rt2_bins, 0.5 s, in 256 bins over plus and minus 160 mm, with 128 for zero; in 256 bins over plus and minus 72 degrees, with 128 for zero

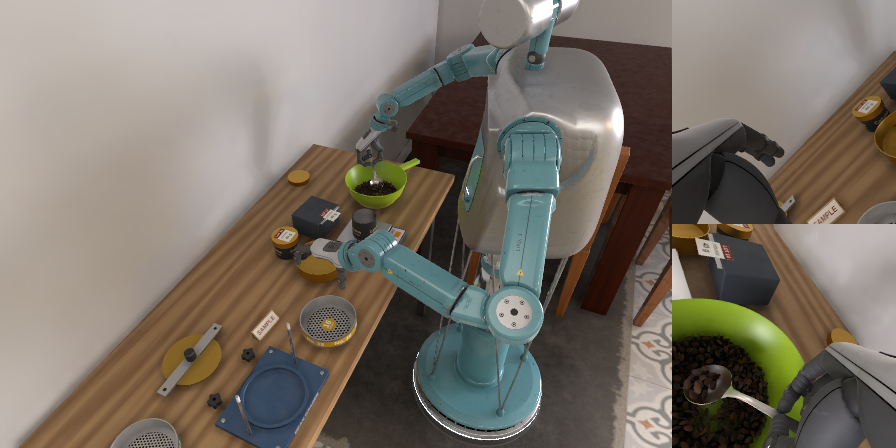R 454 -351 92, -25 6 -97, 92 32 -22, 0, tips 18 35 107, 19 53 107, 7 44 65. L 452 329 248, 28 -10 -95, -90 32 -30, 96, tips 15 12 123, 21 -106 124, 4 -106 125. Base. Camera 189 1081 1076, 21 -73 -65, -97 -23 -6

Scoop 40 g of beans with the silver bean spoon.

0 129 127 121 119 124 128 254 128 128 128 128 128 128 128 128 128 128 128 128 128 128 128 0 128 128 128 128 128 128 128 128 128 128 128 128
